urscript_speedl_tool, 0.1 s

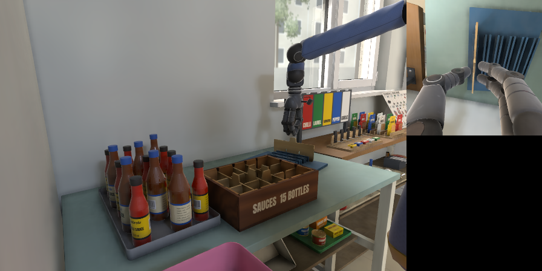R 426 239 1151, 0 100 0, -76 0 -65, 14, tips 0 -19 177, 15 17 178, -15 17 178. Base. Camera 387, -1 21 98, 100 4 0

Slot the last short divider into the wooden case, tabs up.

speedl(in_tool([-0.007, 0.001, 0.047, 0.00, 0.00, 0.00]), a=5)
rq_move(231)
set_thumb([0.000, 0.000, 0.000])
set_index([0.000, 0.000, 0.000])
set_middle([0.000, 0.000, 0.000])
set_base([0.000, 0.000, 0.00])
